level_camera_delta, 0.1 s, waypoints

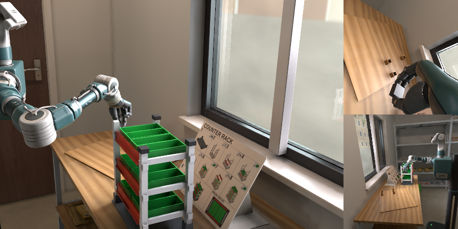R -201 514 1469, 17 99 -2, 18 -1 98, 22, tips 14 27 124, 24 64 126, 6 65 125, -10 43 56, -22 41 51. Base. Camera 776, 1 30 95, 100 -2 0

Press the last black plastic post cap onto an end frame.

R499434441500475500486t502516495i499493498m499494497r500500500l501499501 B500501500
